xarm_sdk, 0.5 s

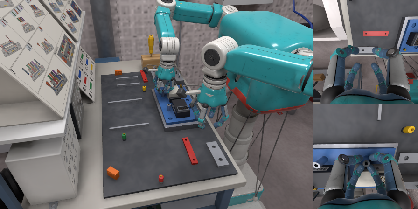R 418 -54 79, 9 -4 -100, -71 -70 -3, 19, tips 0 -18 122, 21 0 123, 0 14 121, -13 0 120. L 370 310 199, 0 -1 -100, 69 -72 1, 44, tips 0 29 123, 28 0 123, 0 -28 123, -28 0 123. Base. Camera 625 780 636, -17 -79 -60, -98 21 1
right.set_servo_cartesian([418.3, -53.5, 78.7, -178.1, -5.2, -45.4])
right.set_gripper_position(128)
right.move_thumb(0.0, -18.1, 122.1)
right.move_index(20.7, 0.0, 122.5)
right.move_middle(0.0, 14.3, 121.2)
right.move_ring(-13.0, 0.0, 120.3)
left.set_servo_cartesian([370.0, 309.5, 199.0, 179.7, 0.2, 43.7])
left.set_gripper_position(294)
left.move_thumb(0.0, 28.9, 122.9)
left.move_index(28.3, 0.0, 123.1)
left.move_middle(0.0, -28.2, 123.0)
left.move_ring(-28.2, 0.0, 123.1)
base.move(0.0, 0.0, 0.0)

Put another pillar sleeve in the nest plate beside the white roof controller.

right.set_servo_cartesian([419.3, -55.0, 104.8, -178.1, -5.2, -44.9])
right.set_gripper_position(248)
right.move_thumb(0.0, -21.0, 122.9)
right.move_index(21.7, 0.0, 122.4)
right.move_middle(0.0, 28.4, 123.5)
right.move_ring(-30.4, 0.0, 124.3)
left.set_servo_cartesian([369.7, 309.5, 199.2, 179.7, 0.2, 43.7])
left.set_gripper_position(297)
left.move_thumb(0.0, 28.6, 123.6)
left.move_index(28.7, 0.0, 123.2)
left.move_middle(0.0, -28.3, 123.1)
left.move_ring(-28.4, 0.0, 123.3)
base.move(0.1, 0.0, 0.0)
